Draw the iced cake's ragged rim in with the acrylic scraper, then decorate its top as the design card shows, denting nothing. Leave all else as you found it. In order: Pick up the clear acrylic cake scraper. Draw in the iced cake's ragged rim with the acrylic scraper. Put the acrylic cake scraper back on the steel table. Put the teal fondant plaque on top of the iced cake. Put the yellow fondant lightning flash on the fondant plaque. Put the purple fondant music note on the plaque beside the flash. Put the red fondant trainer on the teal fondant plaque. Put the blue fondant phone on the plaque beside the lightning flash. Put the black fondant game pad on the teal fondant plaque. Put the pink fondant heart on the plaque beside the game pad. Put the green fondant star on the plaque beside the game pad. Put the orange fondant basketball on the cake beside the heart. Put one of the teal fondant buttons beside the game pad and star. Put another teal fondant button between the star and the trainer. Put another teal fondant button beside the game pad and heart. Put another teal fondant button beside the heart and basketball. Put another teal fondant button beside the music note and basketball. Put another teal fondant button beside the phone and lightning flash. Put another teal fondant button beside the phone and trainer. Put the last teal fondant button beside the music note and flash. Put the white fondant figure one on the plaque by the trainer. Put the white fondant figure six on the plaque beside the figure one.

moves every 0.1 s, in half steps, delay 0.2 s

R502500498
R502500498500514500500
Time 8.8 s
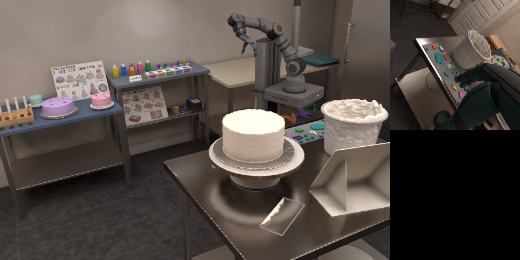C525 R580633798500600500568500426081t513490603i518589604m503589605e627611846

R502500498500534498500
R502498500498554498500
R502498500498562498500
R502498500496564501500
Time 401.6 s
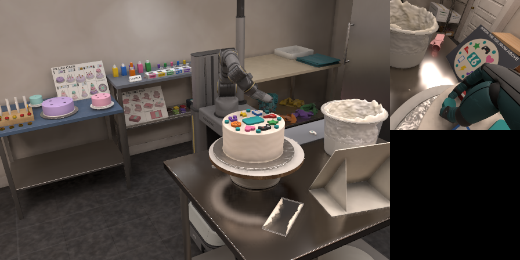C525 R575655627522593530581500442007t513525604i513553605m505537555e540614704

Rt500501500i500500501
Rt500499500i500501500
Rt500498500i500501500
Rt500497500i500502499
Rt500497500i500503500
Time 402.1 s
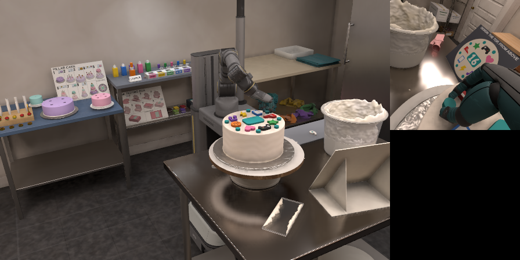C525 R575655627522593530581500442009t512525604i513554606m505537555e540614704

Ri500503500m500500501
Rm500499503
R500490500m500499503
R502472500m500499503
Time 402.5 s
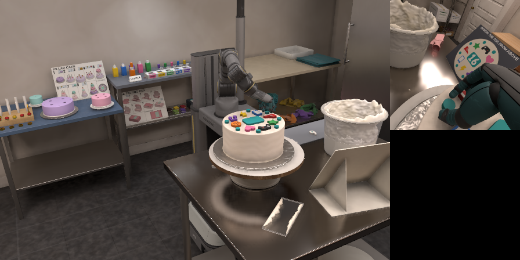C525 R575655627522593530581500442013t512521604i513557605m505537556e540614704

R518454507m500499503
R544444516498498500500
R578452532496494503500m500500502
R605472549493490505500
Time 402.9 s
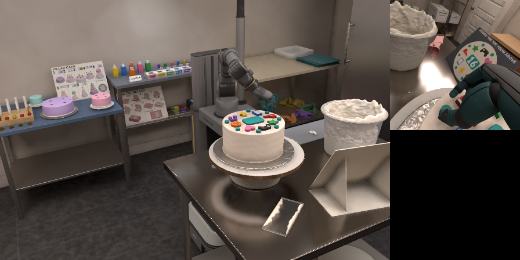C525 R577650628522593530581500442013t512521604i513558605m505536560e541613704

R621498566489488506500m500501501
R620516582487486507500m500501501
R612528594487486507500
R608534603489484506500m500500501
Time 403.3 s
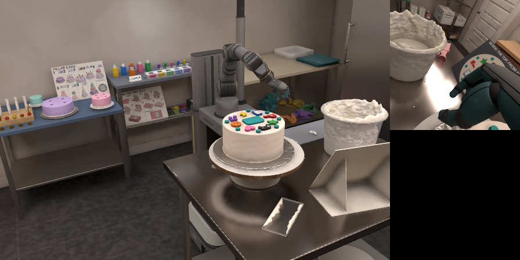C525 R595646636517595527584500447013t512521604i513558605m505536561e545610710

R604538604489486506500
R604538604487486507500
R602538604487486507500
R602538604487486507500
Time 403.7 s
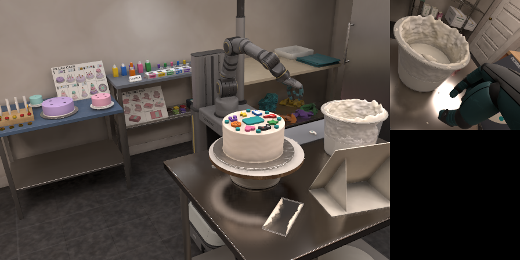C525 R614652654511597521589500454013t512521604i513558605m505536562e549604722

R602538604487486505500
R602538604487486505500
R602540606487486505500
R602540604487486505500
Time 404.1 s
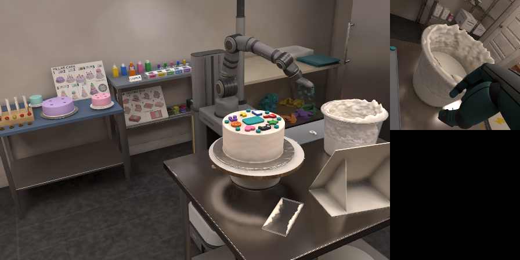C525 R632659672505599513593500462013t512521604i513558605m505536562e551602729

R602540604487486505500
R602538604486484503500
R602538604488484502500
R602538604488486502500
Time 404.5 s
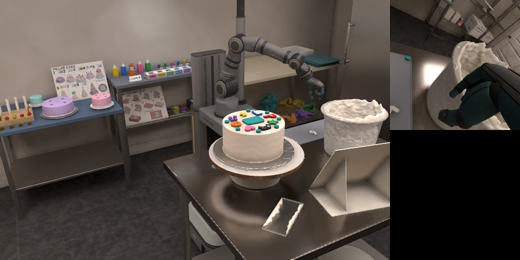C525 R650667691501600505595501470013t512521604i513558605m505536562e556603730

R603544598486486503500
R605554589486486501500
R607570567486486501500
R605586538486486501500
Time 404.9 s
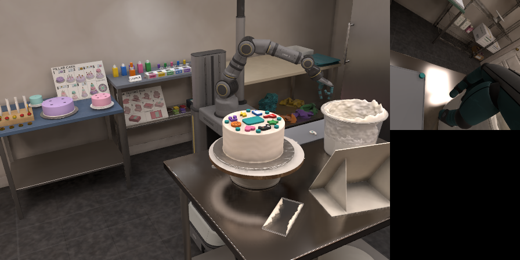C525 R669674709499600497598501479013t512521604i513558605m505536562e567607729

R600600511486486501500
R592606490486486501500
R579600478487488498500
R569588476489490498500
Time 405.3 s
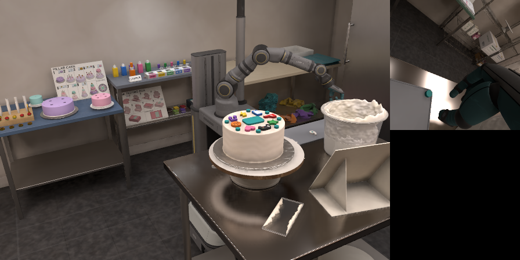C525 R688689716498599489599501488013t512521604i513558605m505536562e585618729

R555572479491492498500
R543558481492494500500
R528540484494496499500
R514520489
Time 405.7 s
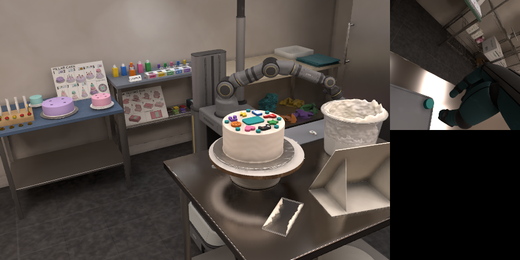C525 R700704713498599483600501494013t512521604i513558605m505536562e598636728

hold
R499500496
hold
hold
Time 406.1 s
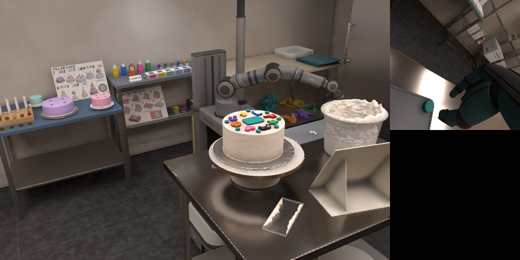C525 R703708711499598481600500495013t512521604i513558605m505536562e601643728

R498518498
R498536498
R498550498
R500548498
R498538498
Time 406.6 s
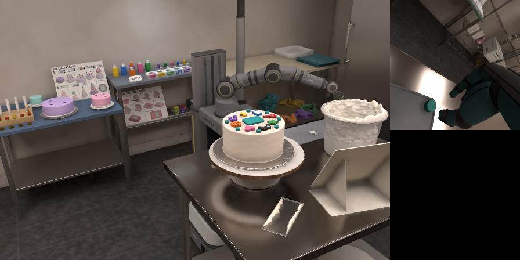C525 R703711711499598481600500495013t512521604i513558605m505536562e602644728

R498528498
R492514500
R487506498
R482500500
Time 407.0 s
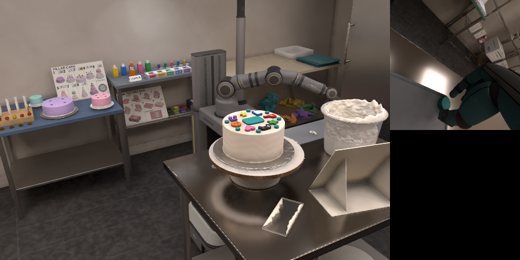C525 R703719711499598481600500495013t512521604i513558605m505536562e603648728

R481502498
R485502499
Ri500496499
Ri500495499
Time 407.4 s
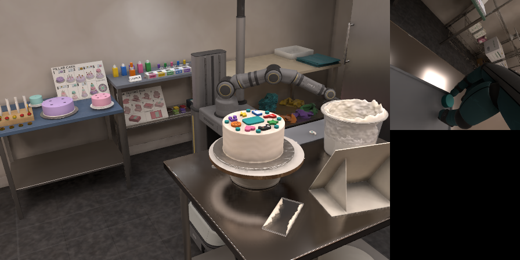C525 R701719711499598481600500495015t512521604i512561606m505536562e602645728

Ri501494499
Ri501494499
Ri501493499
hold
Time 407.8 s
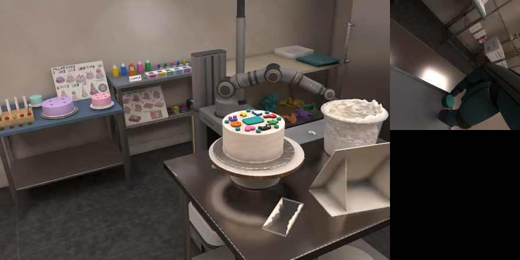C525 R700720711500598481600500495015t512521604i512561606m505536562e602644728

Ri501493499
Rt501502500i501495499
R496504499t500505500i500494500
Ri500495500
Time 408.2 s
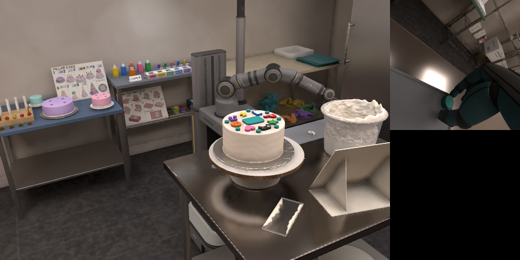C525 R700719711499598481600500495014t512521604i512558605m505536562e602644728

Rt500504500
R497506496t500504500i501493500
Rt500504500
Rt500504500i501491499
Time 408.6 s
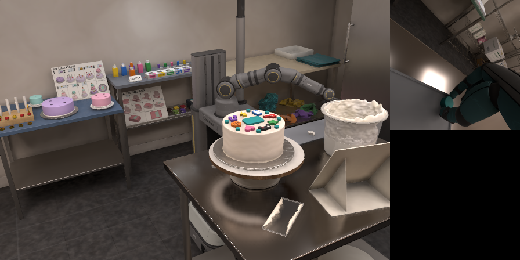C525 R700719711500598481600499495009t513525604i512557606m505536562e602644728

R495498497t500503499i501493498
R495490497t501507498i502489497m500500498
R495474497m500500497
R498458498t501510497i502488497
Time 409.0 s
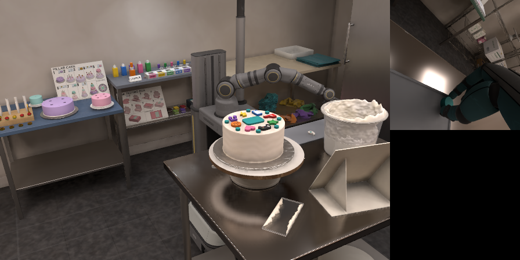C525 R700719711500598481600499495006t513527605i512555607m505536562e602644728

R498446498t501512497m500500497
R498446500t501513496i501488496m500500497
R498458498t502514496i502487496
hold
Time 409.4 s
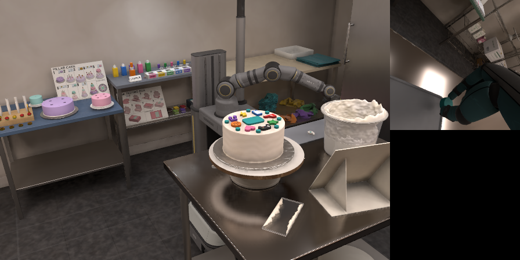C525 R700714711499598481600500495006t513527605i513553606m505536559e600641728

Rt500507497m500500497
R500498500t500505498i501495498
Rt499498502i499501502m500500506
hold
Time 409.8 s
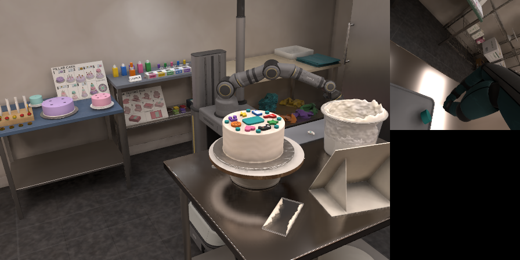C525 R700708711499598481600500495000t514536603i514544604m506536557e599639728

Rt500500502i500499501
R498502498t500503500i501496499
R498518498t500504499i501495499
R498536498t500508497i501491497m500500498
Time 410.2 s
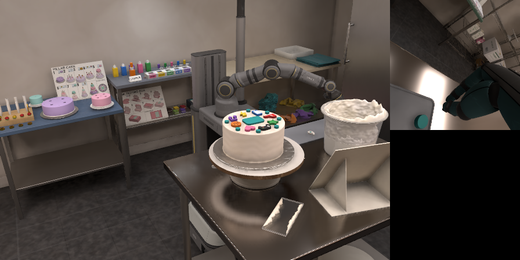C525 R700708711499598481600500495000t513533605i514545606m506536562e600639728

R500546498t501511495i502488495m500500497
R500540498t501511496i502488495
R498528498m500500497
R498516498m500500497
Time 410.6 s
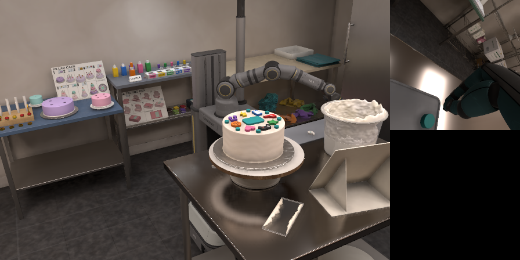C525 R700713711499598481600500495000t512535604i514543605m506537561e600641728

R498508498
Rm500500497
hold
Rm500500497
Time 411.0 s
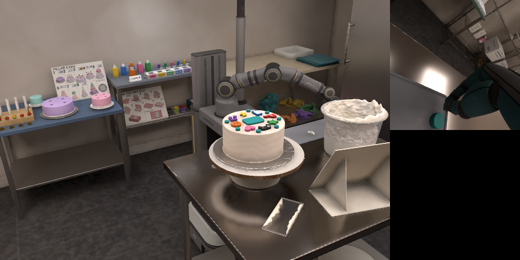C525 R700718711499598481600500495000t512535604i514542605m506537557e601643728

hold
Rm500501498
hold
Rm500501499
R498498498
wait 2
Rt502509497i502491497
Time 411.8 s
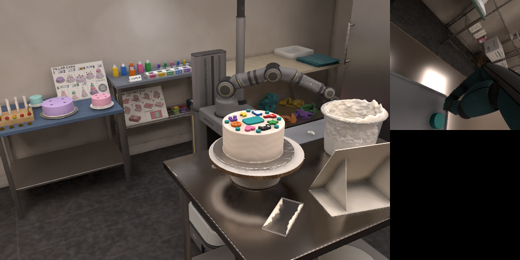C525 R700718711499598481600500495000t512535604i514542605m506538553e601643728

Rt501500499i500500499m500499503
Rt501488500i499512500m500500506
Rt500484500i497518500m500499508
Ri498515500m500499506
Ri499508500
Rm500500502
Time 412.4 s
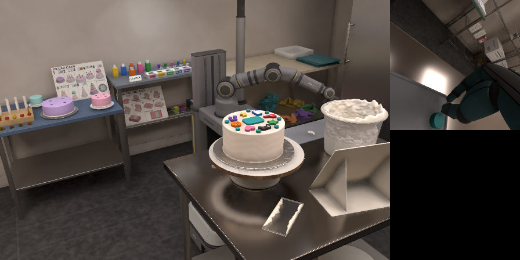C525 R700718711499598481600500495005t513527604i513551605m506537558e601643728

hold
hold
hold
R498496498
R498492498
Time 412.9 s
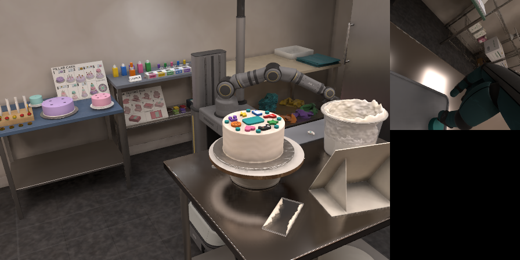C525 R700718711499598481600500495016t512519604i513559605m506536562e601643728

R498484498
R498472500
R498462500
R498454500
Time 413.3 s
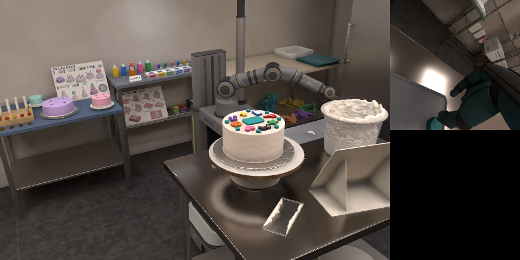C525 R700716711499598481600500495017t512519604i513559605m506536562e601642728

R498458498
hold
R498488498
hold
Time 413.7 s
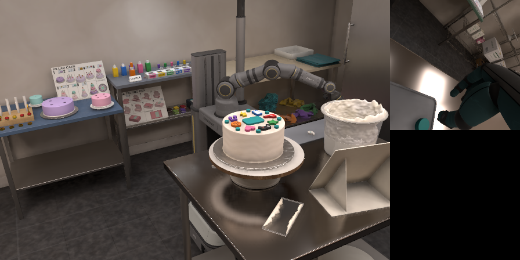C525 R700709711499598481600500495017t512519604i513559605m506536562e600639728

hold
R489498498500518500500t500502500i500498500
R481498496500538500500t501508498i501492498m500500499
R475498495500552500500t500503500i500497500m499500500
R474498493500556500500t501509498i501491498m500500498
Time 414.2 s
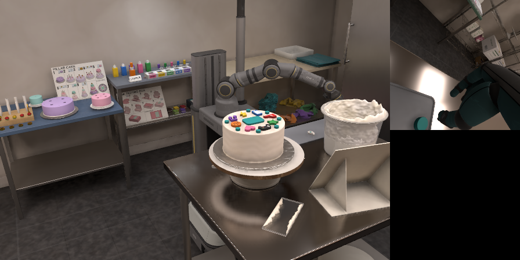C525 R699709711498598481600500490015t512520604i513559605m506536562e599638729

R474496491500558500500t500499500i500500501m500500501
R474496491500554498500t500497501i500503501m500500501
R480496494498538498500
hold
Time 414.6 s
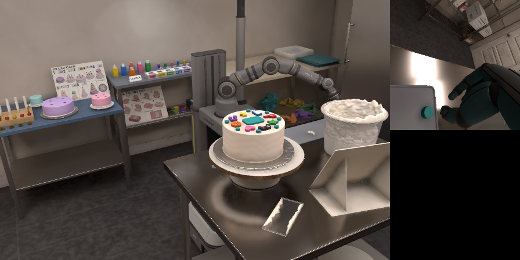C525 R694708710492598483590500457007t513526603i513553605m505536562e600636738

hold
hold
R500520500502500502500
R500540500
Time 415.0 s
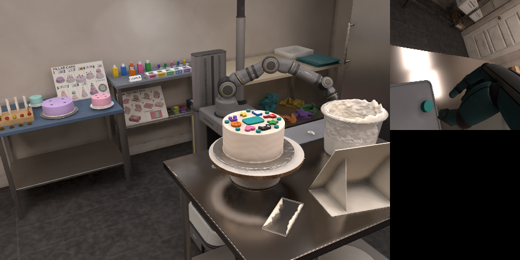C525 R693708709490598483584499446013t513521604i513557606m505536563e600636741

R500556500
R498554500
R498542500
R498528498
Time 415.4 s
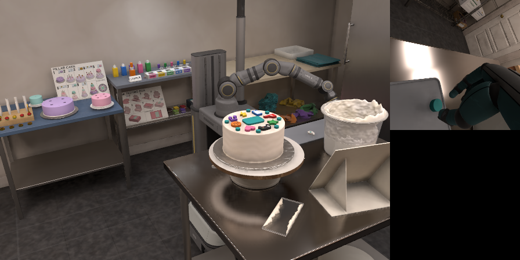C525 R693715710489598484584500446013t513521604i513557606m505536563e602639741

R498514498
hold
hold
hold
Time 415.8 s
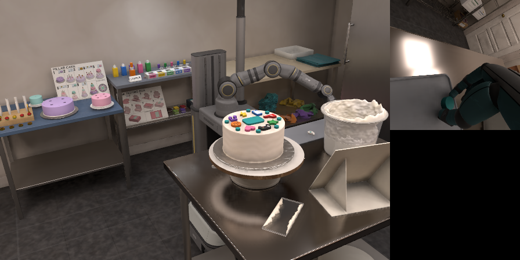C525 R693720710490598484584500446013t513521604i513557606m505536563e603642742

Rt500504500i500496500
Rt500506500i500494500
hold
Rt500505500i501493500
Rt500503499i500495498
Rt500507498i501491497m500500498
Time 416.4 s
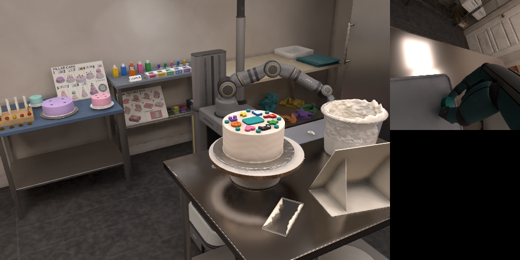C525 R693720710490598484584500446008t513525605i513554606m505536563e603641742

Rt501511496i502488495m500500497
hold
R500498498t501512497i502489497m500500497
R500492498t501512497m500500497
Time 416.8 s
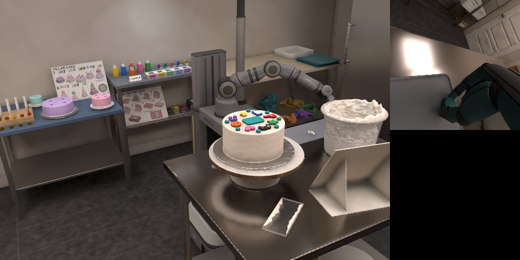C525 R693720710490598484584500446007t513525605i513552605m505537561e603642742

R500482498
R498468498
R498456498m500500497
R498448498
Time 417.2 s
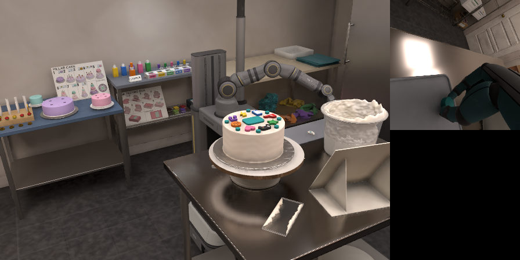C525 R693719710490598484584500446006t513526604i513552606m505537558e603641742

R500446500
R498462500m500500498
R500480500
hold
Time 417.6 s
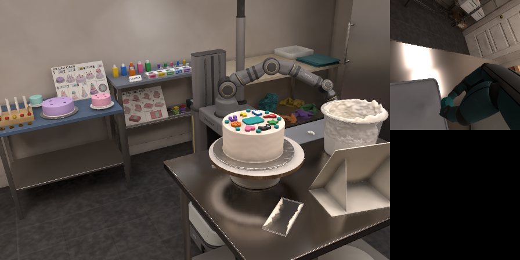C525 R693711710490598484584500446006t513526604i513552606m505537555e601637741

Rm500501499
R498498498
R495496497
R478488490500498500500
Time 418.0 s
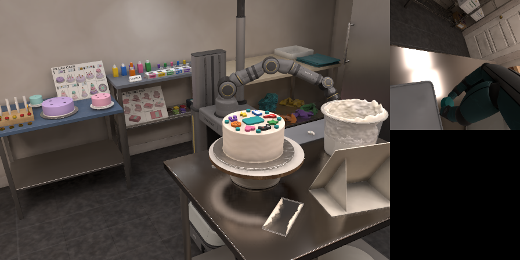C525 R693709710490598484584500446006t513526604i513553606m505537553e600636741

R458478482500494500500
R427462471500488500500
R404450466500482500500
R384440458500478500500
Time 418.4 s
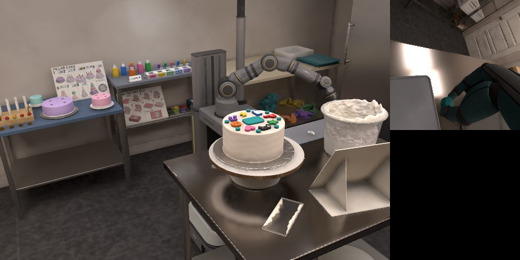C525 R688706708490598484586500448007t513526604i513553606m505538553e598632741

R375436455500476500500
R368432452500474502500
R368432450500474502500
R366432451500472502500
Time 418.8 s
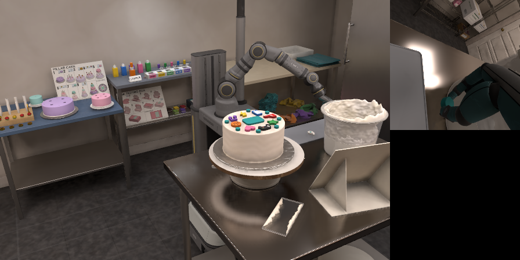C525 R669696701493598482592499460007t513526604i513553606m505538553e583615738

R368432450500474502500
R368432449500474502500
R366432449500474502500
R368432450500472502500
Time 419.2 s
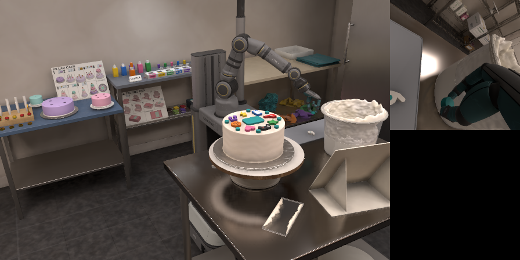C525 R646684693496598481597499475007t513526604i513553606m505538553e560603734

R370430452500472500500
R370430452502472500500
R370430450502472500500
R368432449502472502500
